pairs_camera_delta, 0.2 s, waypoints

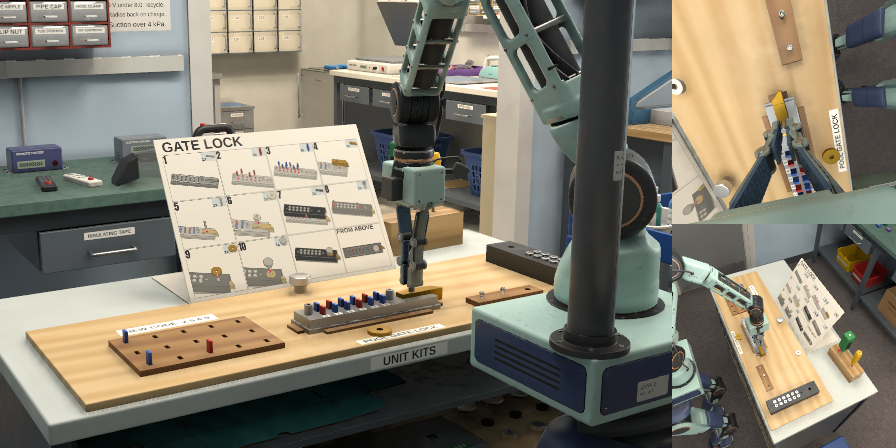R 123 81 1591, 0 97 23, 50 20 -84, 8. Base. Camera 1395, 0 -97 -23

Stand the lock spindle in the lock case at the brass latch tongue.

position x=+0 y=+0 z=+0 rotation rx=+0.1 ry=-0.4 rz=-0.3 grip=+13 | base forward=+0 left=+0 turn_left=+0.0
